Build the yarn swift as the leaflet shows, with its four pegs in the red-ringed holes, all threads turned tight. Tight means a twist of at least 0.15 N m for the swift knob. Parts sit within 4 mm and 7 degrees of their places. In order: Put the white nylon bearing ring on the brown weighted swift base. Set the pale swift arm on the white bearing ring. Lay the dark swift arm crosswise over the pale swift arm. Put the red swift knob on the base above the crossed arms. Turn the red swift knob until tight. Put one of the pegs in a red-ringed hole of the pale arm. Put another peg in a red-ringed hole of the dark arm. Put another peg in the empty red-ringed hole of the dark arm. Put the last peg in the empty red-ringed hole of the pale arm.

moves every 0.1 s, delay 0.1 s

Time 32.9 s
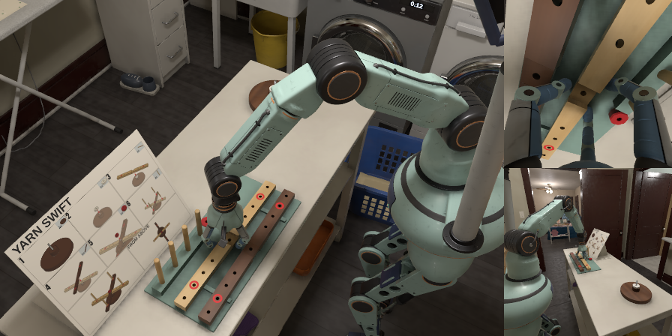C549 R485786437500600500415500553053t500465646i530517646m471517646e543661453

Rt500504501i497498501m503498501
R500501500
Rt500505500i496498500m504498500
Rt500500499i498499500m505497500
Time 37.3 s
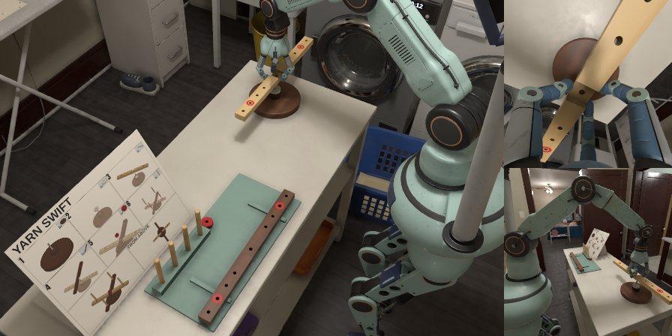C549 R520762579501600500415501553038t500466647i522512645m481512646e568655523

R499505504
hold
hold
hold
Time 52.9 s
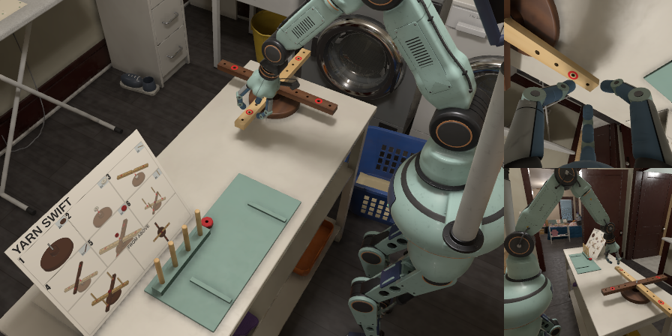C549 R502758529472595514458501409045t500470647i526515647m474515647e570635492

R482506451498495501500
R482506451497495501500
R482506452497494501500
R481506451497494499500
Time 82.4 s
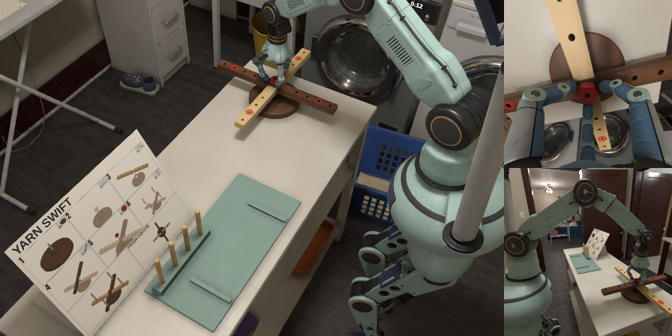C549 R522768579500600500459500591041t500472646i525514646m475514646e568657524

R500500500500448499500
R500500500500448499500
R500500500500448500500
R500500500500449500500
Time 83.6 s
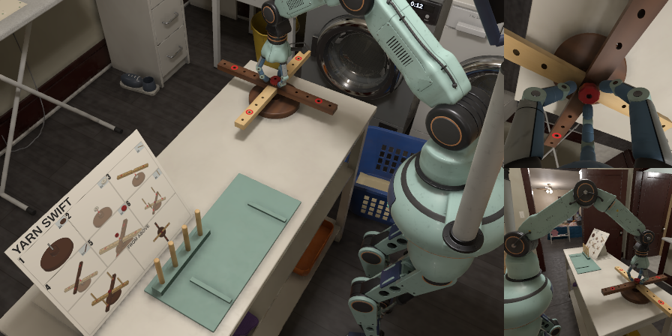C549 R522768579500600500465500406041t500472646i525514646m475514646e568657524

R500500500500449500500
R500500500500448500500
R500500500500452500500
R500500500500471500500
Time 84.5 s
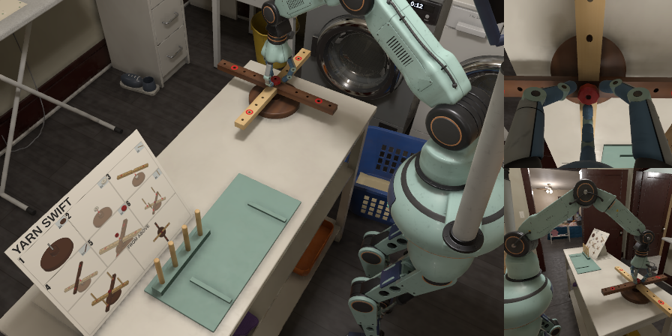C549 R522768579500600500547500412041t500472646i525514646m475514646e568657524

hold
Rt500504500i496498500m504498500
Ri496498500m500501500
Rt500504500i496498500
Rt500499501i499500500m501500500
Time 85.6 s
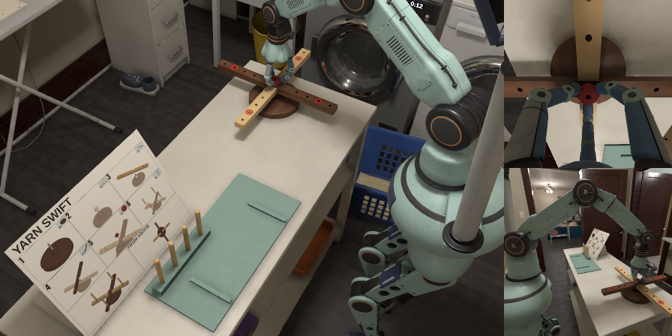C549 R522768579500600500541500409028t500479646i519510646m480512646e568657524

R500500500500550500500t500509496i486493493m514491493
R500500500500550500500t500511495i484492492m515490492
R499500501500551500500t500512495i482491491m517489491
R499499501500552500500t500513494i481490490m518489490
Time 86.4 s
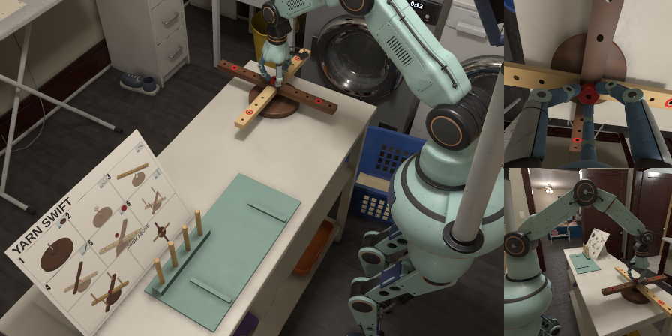C549 R522768579501600500411501455027t500479646i519510646m481511646e568657524

R500500502500552500500
R500500502500551500500i480492490
R499500502501551500500
R500499502501552500500
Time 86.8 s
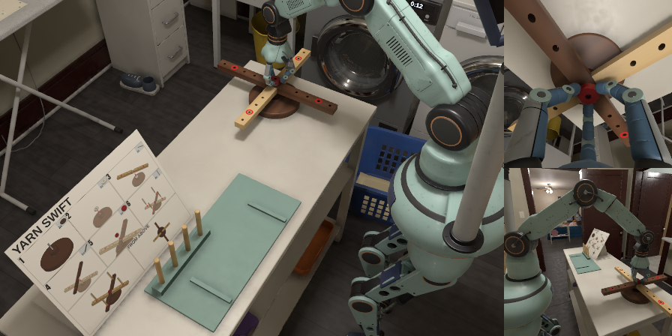C549 R522768579501600500405501530027t500479646i520510646m481511646e568657524

R500500502500552500500
R500500502500551501500
R500499502501552500500
R500500502501551500500
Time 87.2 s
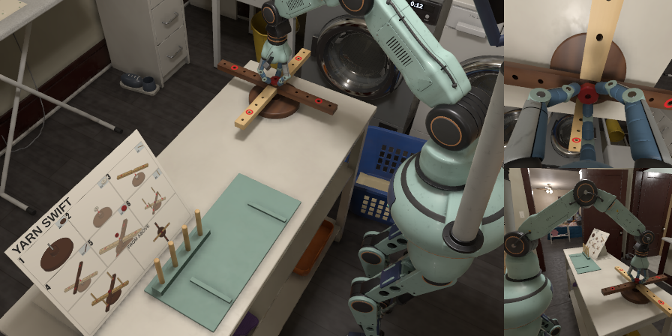C549 R522768579500600500455500589027t500478646i519509646m481511646e568657524

R500500502500551500500i480493490m516489492
R501500502500551500500
R501500502501552500500
R501500501501552500500
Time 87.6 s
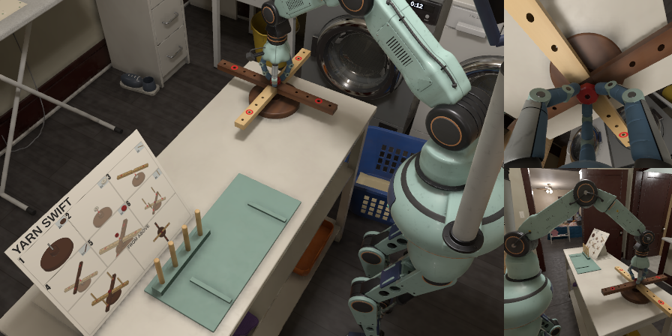C549 R521768579501600500530500595027t500478646i518510646m480509646e568657524

R501500501500552500500
R501500501500552500500t500515494i483492491m518491491
R501500501500551500500
R501500501501551500500
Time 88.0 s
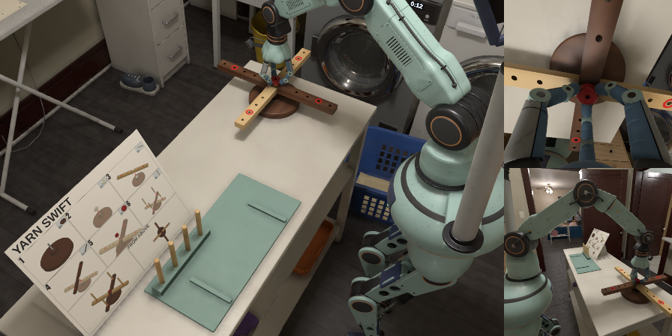C549 R521768579500600500589500546027t500478646i518510646m479509646e568658525

R501500501501552500500
R500500500500552500500
R500500500500551500500
R500500500500548500500
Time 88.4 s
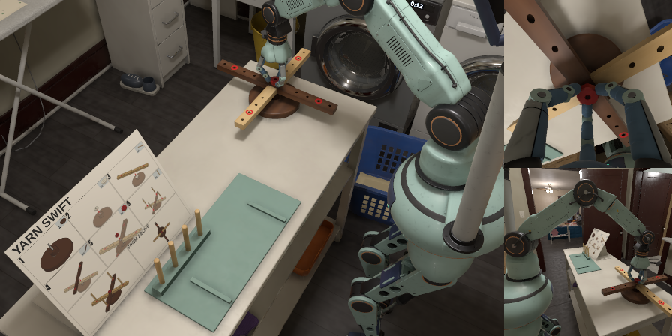C549 R522768579500600500595500469027t500479646i518511646m479510646e568657524

R500500500500529500500i484490491m519490490
hold
Rt500511495i486491493m516492492
Rt500509496i489493495m513493494
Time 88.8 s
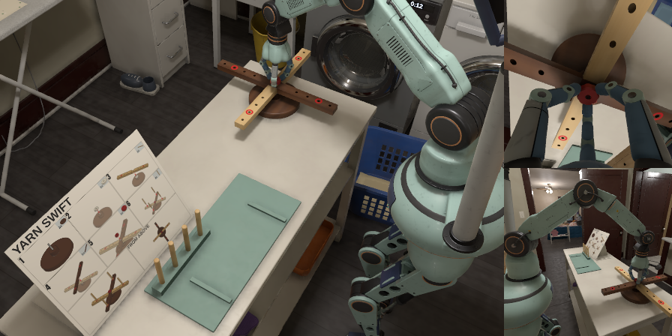C549 R522768579500600500579500438027t500479646i518511646m480511646e568657525

Rt500507497i491495496m510495496
Rt500502499i497498499m504498499
R500499500500496500500t500499500i501500500m499500500
R500500500500478500500t500497500i502501500m498501500
R500501500500458500500t500496500i504502500m496502500
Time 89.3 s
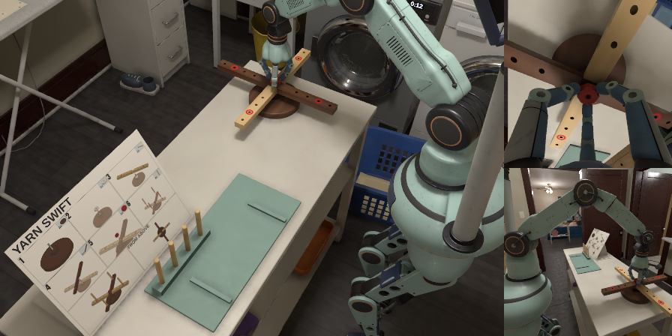C549 R522768579500600500587500450031t500477646i520512646m478511647e568657524

R500500500500449500500
R500500500500448500500
R500500500500447500500t500498500i502501500m500501500
R500500500500447500500
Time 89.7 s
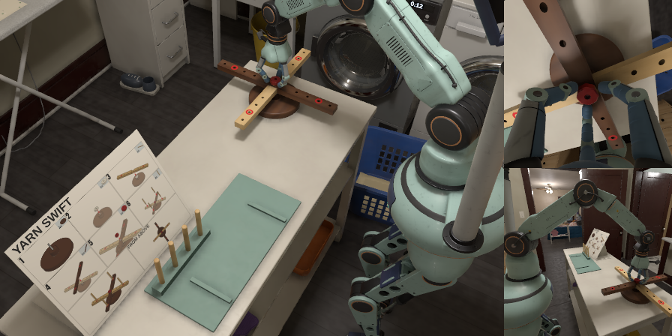C549 R522768579500600500596500526038t500474646i523514647m475513647e568657524

R500500500500447500500t500498501
R500500500500447500500m500501500
R500500500500448500500i501500500
R500500500500447500500
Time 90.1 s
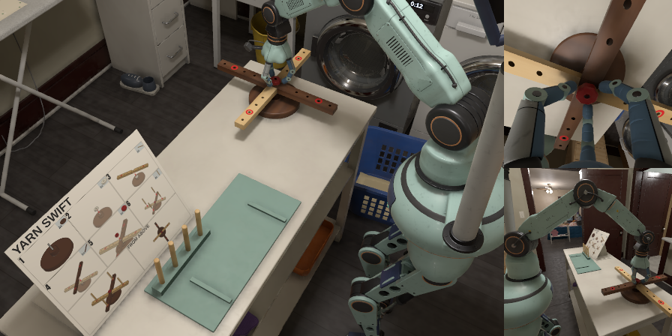C549 R522768579500600500548500588040t500472647i524514647m475514647e568657524

R500500500500447500500
R500500500500447500500
R500500500500447500500
R500500500500448500500
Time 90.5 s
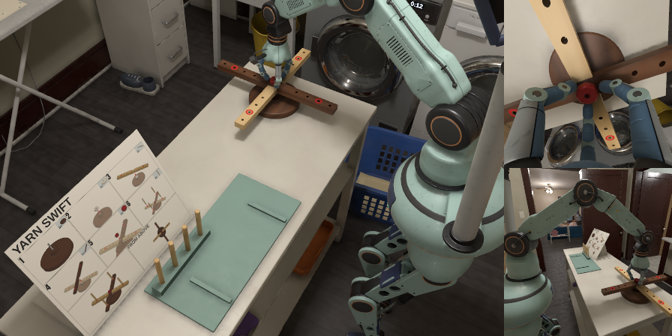C549 R522768579500600500470500595041t500472647i525514647m475514647e568657524

R500500501500448500500
R500500501500447500500
R500500500500448499500
R500500500500448499500
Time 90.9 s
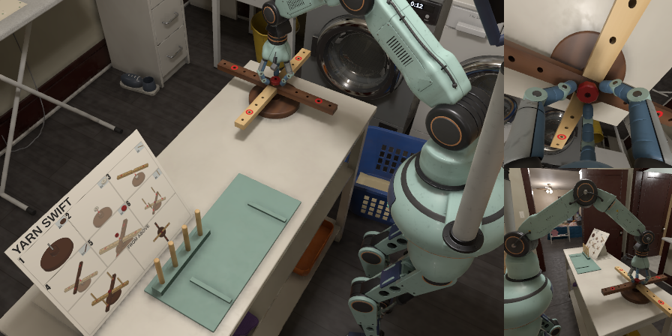C549 R522768579500600500411500545041t500472647i525514647m475514647e568657524

R500500500500447500500
R500500500500447500500
R500500500500448500500
R500500500500448500500
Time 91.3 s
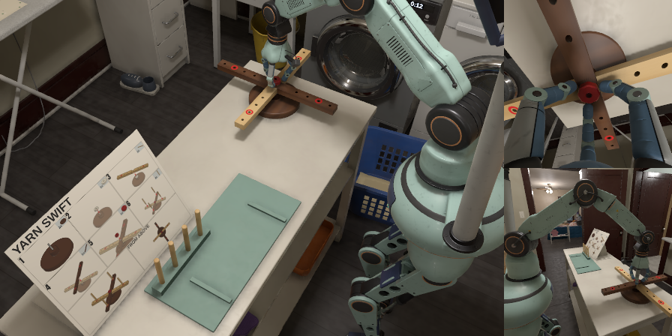C549 R522768579500600500406500466041t500472647i525514647m475514647e568657524

R500500500500448499500
R500500500500448499500
R500500499500447500500
R500500500500451500500
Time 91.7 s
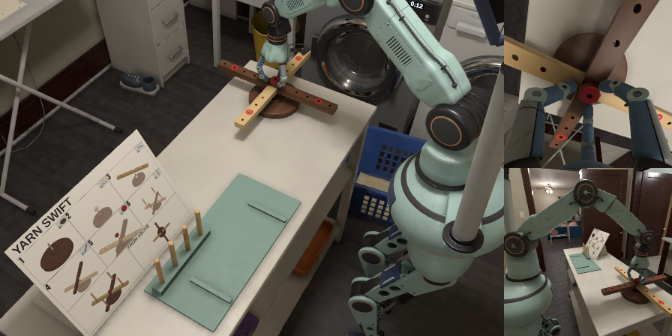C549 R522768579500600500458500409041t500472647i525514647m475514647e568657524

R500499500500469500500
R500500500
R500500500500499500500
hold
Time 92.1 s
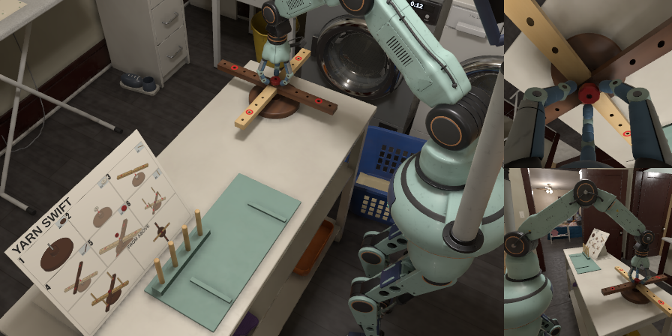C549 R522768579500600500484500401041t500472647i525514647m475514647e568657524

Rt500506500i496498500m505497500
hold
Rt500506500i496498500m505497500
Rt500506500i496498500m505497500
Rt500506500i499500500m501500500
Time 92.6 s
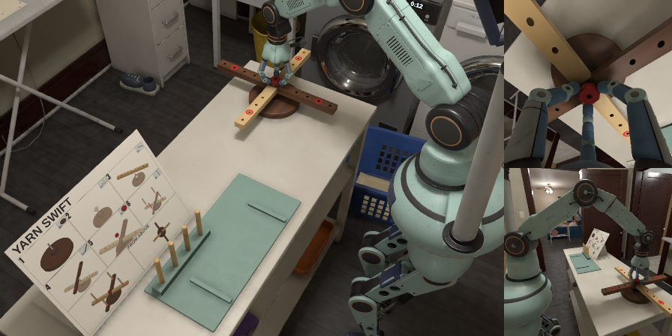C549 R522768579500600500484500401032t500478647i522512647m479512647e568657524

Rt500503499i496498499m505497498
Rt500508496i488493495m512493494
Rt500514492i481489490m519488489
R500500500500503500500t500515492i480489489m521488488
R500500500500521500500m520489489
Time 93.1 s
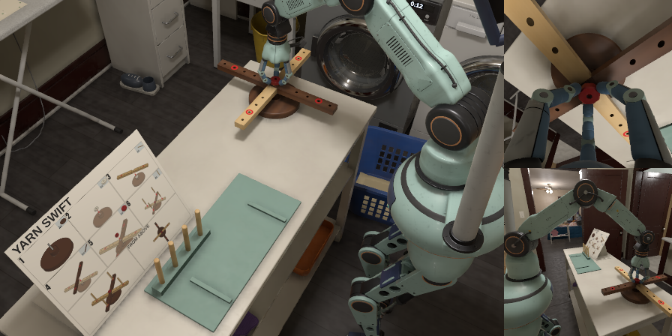C549 R522768579500600500484500401028t500480646i520511646m481511646e568657524

R500499500500541500500
R500499500500550500500
R500500500500552500500
R500500500500552500500
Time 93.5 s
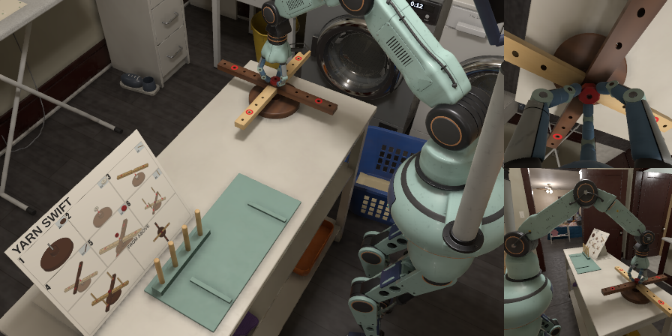C549 R522768579501600500430500428027t500480646i520511646m481511646e568657524

R499499500500551500500
R499499500500551500500
R499499500501551500500
R499499501501552500500i480491490m518489490
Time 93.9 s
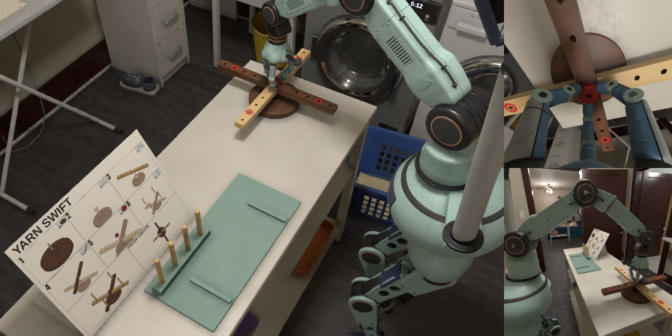C549 R522768579501600500400501498027t500480646i520511646m481511646e568657524

R499499501500551501500
R499499501500551501500
R499500501500551500500
R499500501501552500500
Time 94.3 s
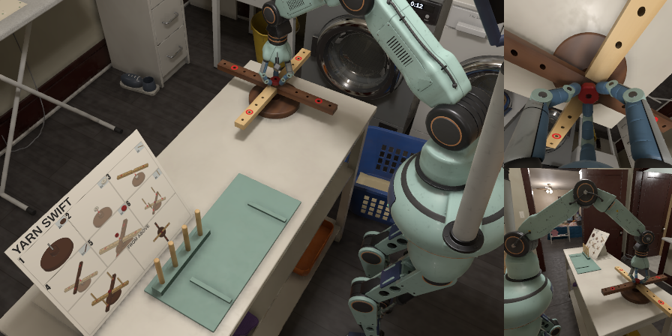C549 R522768579500600500428500569027t500479646i520510646m481510646e568657524

R499499502501552500500
R499499502500552500500
R499500502500552500500
R500500502501552500500
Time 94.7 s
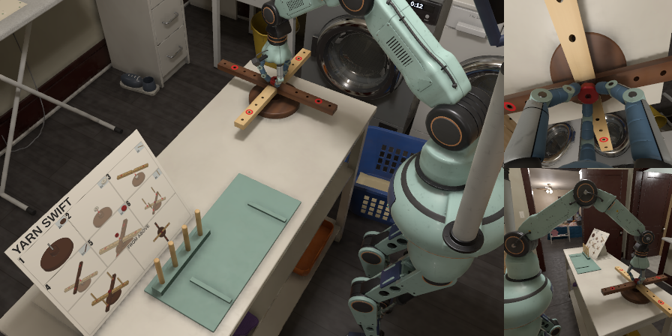C549 R522768579501600499498501600027t500479647i520510646m481510646e568658525

R500499502501551500500
R500499502501551501500
R500500502501550501500i480494491m517488491
R499500503500545500500i479496491
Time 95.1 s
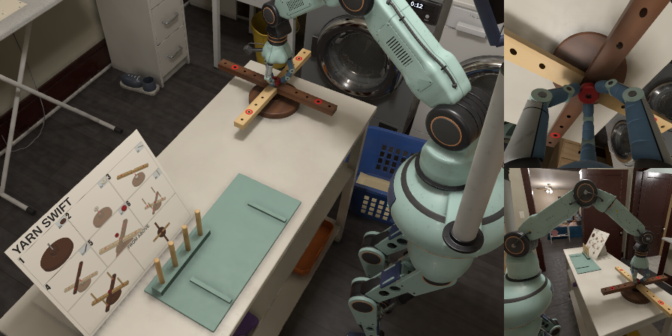C549 R522768578500600500568500573028t500479647i522507646m482512646e568657524

R500499503500540500500t500516493i477500491m515484491
R501499502501532500500i477503491m513481490
R501499502501523500500i477504491m513479490
R501499502500513500500i476505491m512477490
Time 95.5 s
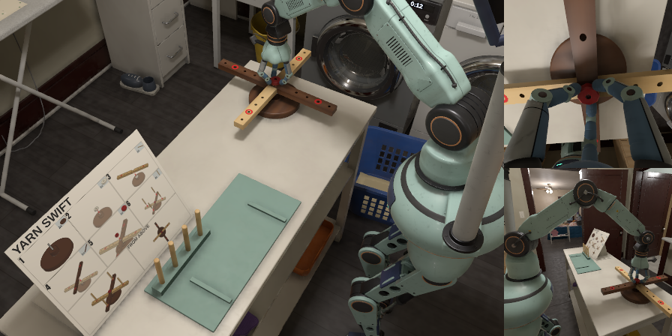C549 R521769579500600500596500528027t500479646i522504645m484516646e568657524

hold
R501499502500502500500i475507491m511475489
hold
Rt500512495i482501493m511482492
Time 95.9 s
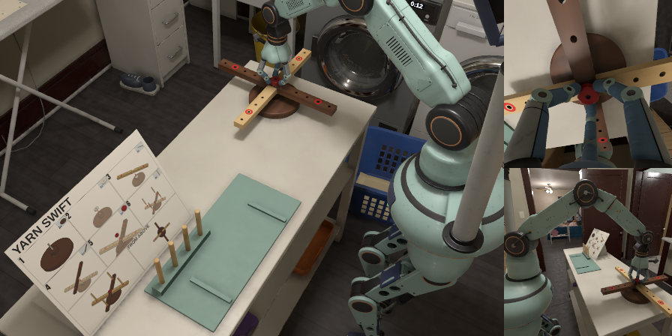C549 R521768579500600500598500521027t500479646i520506646m484516646e568658524

Rt500504498i494500498m503494498
Rt500499500i502499500m499501500
R501498501t500497500i503500500m497502500
R501496501t500496500i505502500m496502500
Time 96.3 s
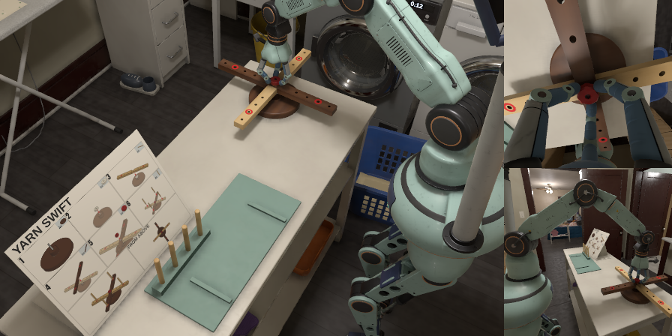C549 R522768579500600500598500521031t500477647i522506646m483517647e568657524

R500488500501499500500t500495499i504505500m494500500
R499479497501497501500i502506500m495498500
R495471485501489502500t500498500i500506501m496497500
R490469472503481504500
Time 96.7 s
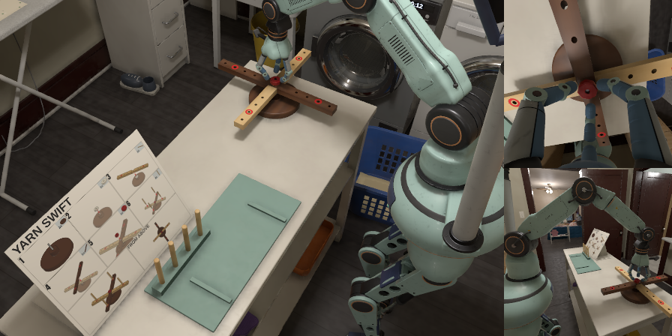C549 R521762578499600501597501525040t500472646i525511646m477516647e570651521

R486472461505474506500
R484478455506470506500m499499500
R484484455507469506500
R485488458508469505500
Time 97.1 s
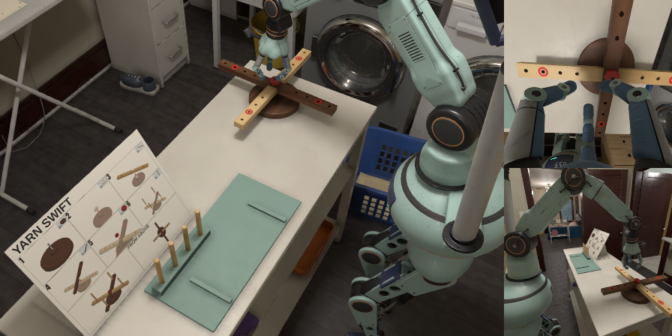C549 R514750561489599507579504561041t500472647i525514647m476515647e574638506

R486491461508469504500
R486492463508469503500
R487493464509469502500
R487493464509468502500
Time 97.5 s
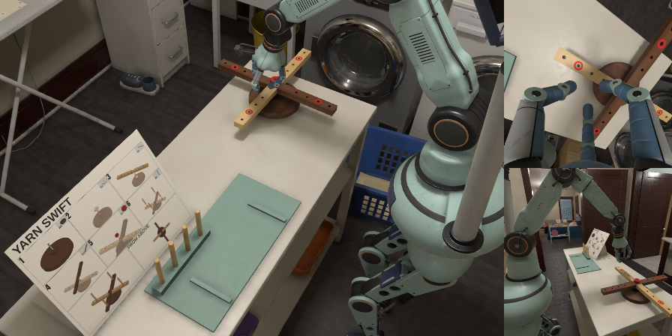C549 R508746544479597513542497591041t500472647i525514647m475514647e577631496

R487494465509469501500
R488495467508470499500
R488495467508468498500
R488496468507468498500
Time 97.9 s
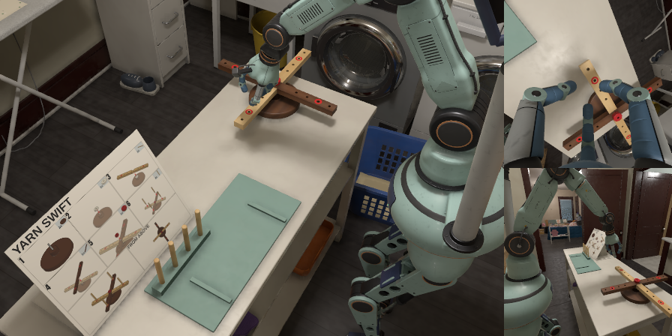C549 R502744529472595514494484599041t500472647i525514647m475514647e578628489

R488496468507469497500
R488496467507469497500
R488496468507469497500
R488497468507468498500
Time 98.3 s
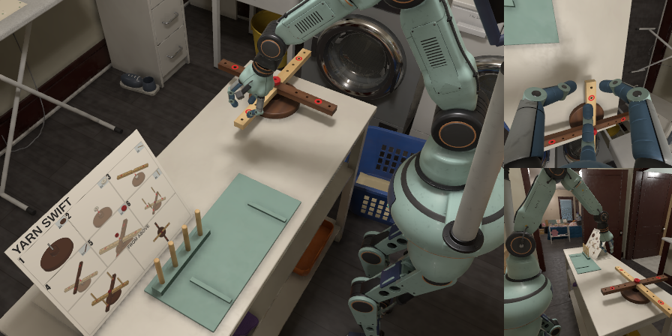C549 R497742514470595511449474582041t500472647i525514647m475514647e578627484

R488497469507469498500
R488497469507470498500
R488497468508469498500
R488498468508468499500
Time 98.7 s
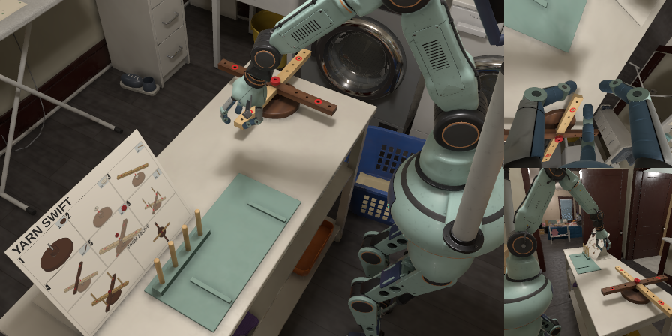C549 R491741500469595508417469546041t500472647i525514647m475514647e576627480

R487498467508468499500
R487498467508469499500
R487498465508469500500
R487498465507469500500
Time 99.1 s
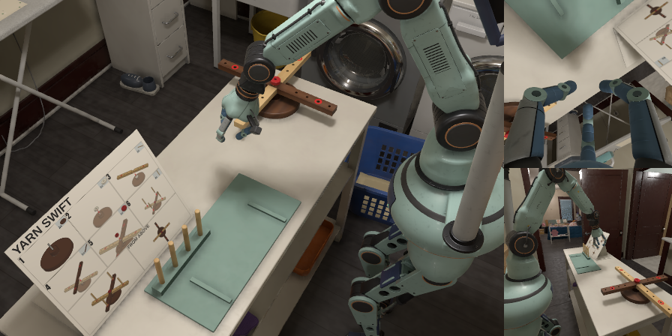C549 R485740486468595505405468498041t500472647i525514647m475514647e574628475

R487499464508469500500
R486500462508468501500
R485500460508468502500
R484501459508469502500
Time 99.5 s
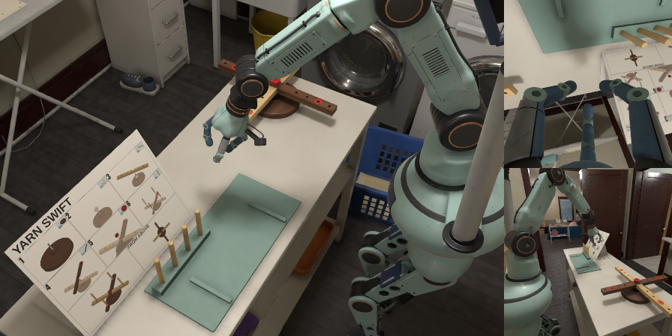C549 R479739469466594501418471450041t500472647i525514647m475514647e570630470

R484505455508469502500
R482508452508469502500
R483514454507472503500
R485520460506477503500
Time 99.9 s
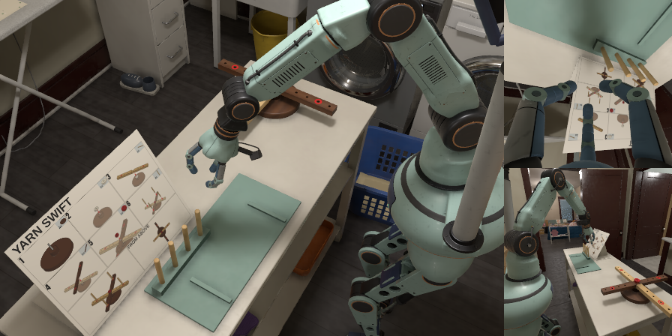C549 R471742449464593496451478415041t500472647i525514647m475514647e563636463

R491521476503486502500
R496518490501492501500
R499511498
hold
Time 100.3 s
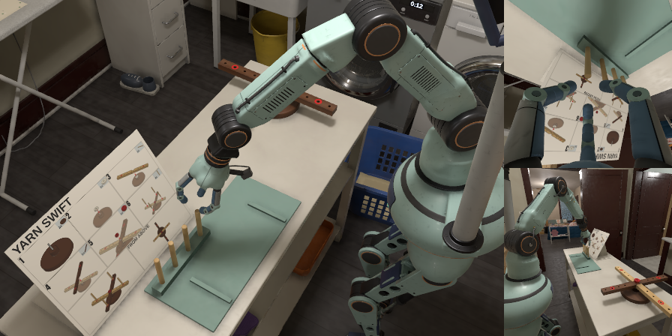C549 R467750440464593494469482407041t500472647i525514647m475514647e558641460

hold
hold
R501508501t500502499i497499499m502499499
R501517501t500507498i491495497m508495497
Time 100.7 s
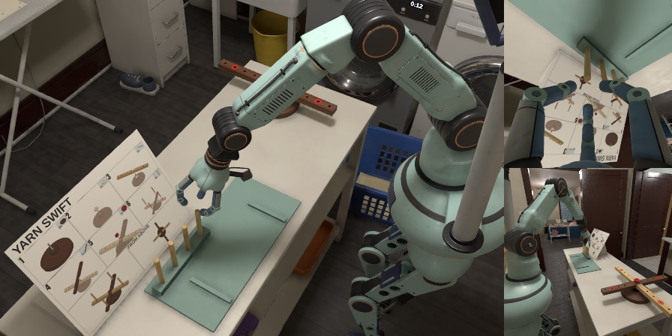C549 R468752440463593493469481407040t500472646i525514647m476514646e558641460

R501528500t500502499i497499499m503499499
R501535500t500506498i491495497m508495497
R500538500t500499501i500500501m499500501
R500536500t500505499i493496498m506496498
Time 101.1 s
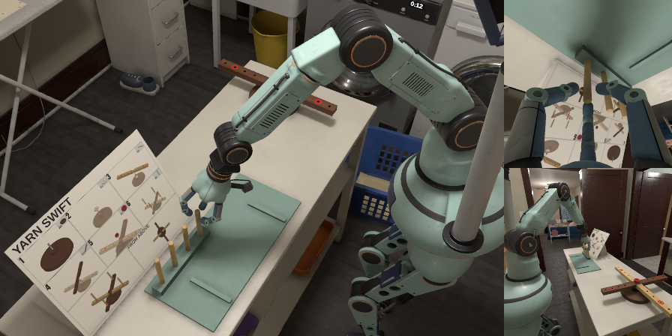C549 R468766440464593493469481407026t500477645i517510644m482510644e552648459

R500527500t500499501i500501501m499501501
R501517500t500506498i493496497m507496497
R500508500t500498501i505503502m496503502
hold
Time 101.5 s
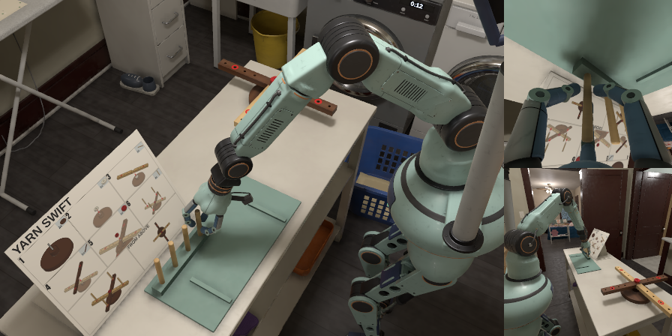C549 R468774440463593493469481407020t500480645i514508644m485509644e548653458

Rt500496502i507504503m494503503
hold
R501500500501500500500
hold
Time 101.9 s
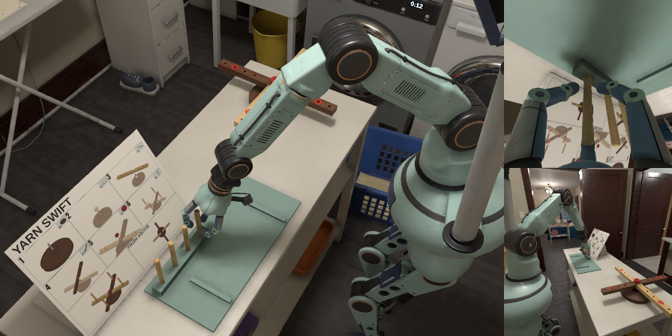C549 R468775440463593494469482407032t500476646i520512647m479512646e548653458

hold
hold
hold
hold
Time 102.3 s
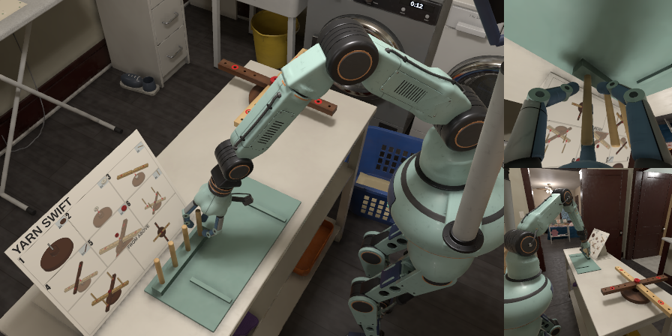C549 R468775440463593494469482407032t500476646i521512647m479512646e548653458

hold
hold
hold
hold
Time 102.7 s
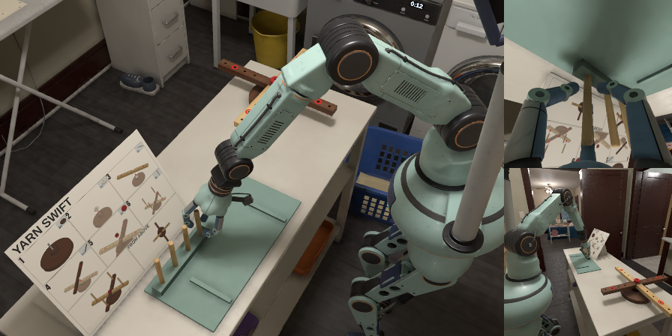C549 R468775440463593494469482407032t500476646i521512647m479512646e548653458

hold
hold
hold
hold
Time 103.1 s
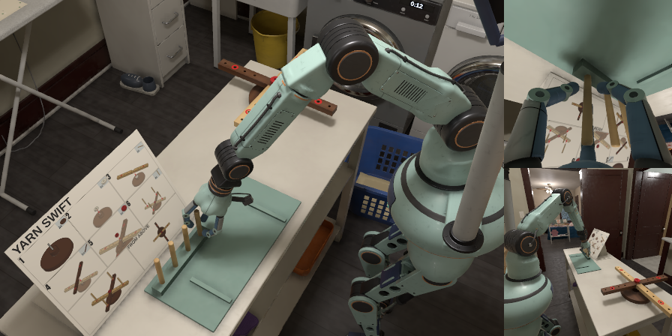C549 R468775440463593494469482407032t500476646i521512647m479512646e548653458

hold
hold
hold
hold
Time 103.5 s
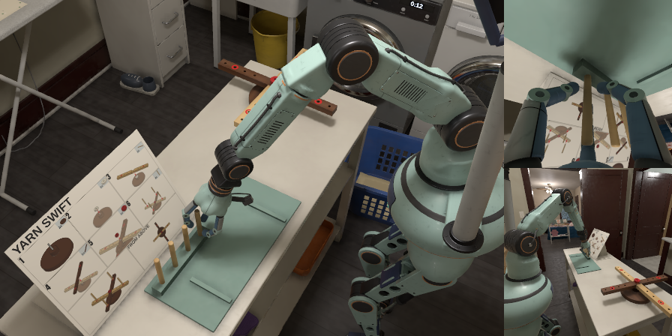C549 R468775440463593494469482407032t500476646i521512647m479512646e548653458

hold
Rt500502500i498499500m502499500
Rt500505500i496497500m504498500
R499500501
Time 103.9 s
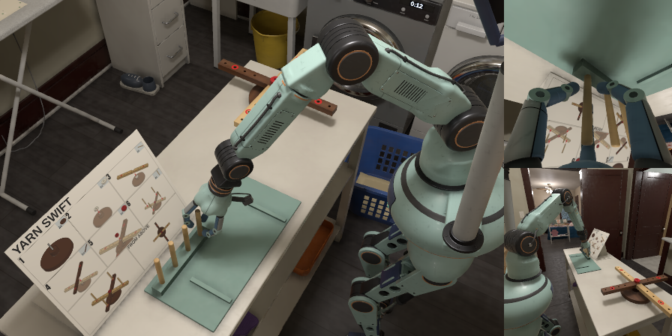C549 R468775440463593494469482407029t500478646i519511647m480511646e548653458

Rt500505500i495497500m504498500
Rt500505500i495498500m504498500
Rt500505500i495498500m504498500
Rt500505500i495497500m504498500
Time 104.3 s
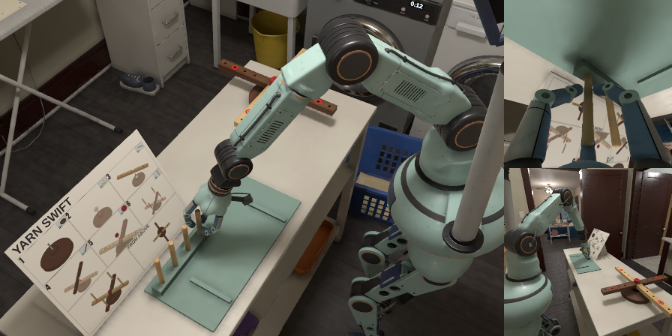C549 R468775441463593494469482407017t500484647i514508647m485508647e548653458

Rt500505500i495497500m504498500
Rt500505500i495497500m504498500
Rt500505498i493496496m507496497
Rt500512493i484490489m517490490
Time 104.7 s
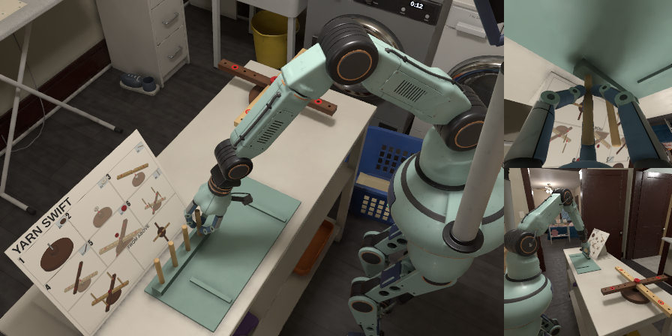C549 R468774440463593494469482407011t500488647i511507648m487508647e548653458

R500500500t500519487i475485480m525486481
Rt500520487i475485480m525486481
R499493500501500496500t500519488
R498484500502500489500
